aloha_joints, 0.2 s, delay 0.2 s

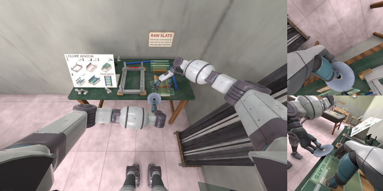R joints 70 35 -76 64 112 -74 -75, 684 -171 49, -20 0 -98, -10 99 3, 89, tips 24 1 153, 34 111 155, 10 110 153. L joints 54 18 -98 100 -7 -79 -77, 563 -93 -15, 100 -1 -8, 8 9 99, 2, tips 22 -43 154, 33 -67 154, 9 -64 154. Torso joints 556. Base. Head 0 54. Camera 110 4 727, 59 0 -81, 0 -100 0
[0.940, 0.312, -1.715, 1.745, -0.125, -1.386, -1.353, 0.02, 0.022, -0.043, 0.154, 0.033, -0.067, 0.154, 0.009, -0.064, 0.154, 1.225, 0.618, -1.334, 1.120, 1.949, -1.295, -1.307, 0.75, 0.024, 0.001, 0.153, 0.034, 0.111, 0.155, 0.010, 0.110, 0.153, 0.556, 0.000, 0.000, 0.000, 0.002, 0.951]

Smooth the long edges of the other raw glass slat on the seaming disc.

[0.927, 0.101, -1.705, 1.562, -0.109, -1.439, -1.344, 0.00, 0.031, -0.079, 0.139, 0.030, -0.051, 0.148, 0.008, -0.057, 0.150, 1.210, 0.595, -1.335, 1.065, 1.961, -1.310, -1.349, 0.72, 0.021, 0.005, 0.153, 0.034, 0.111, 0.155, 0.009, 0.111, 0.155, 0.554, 0.000, 0.000, 0.000, 0.002, 0.951]
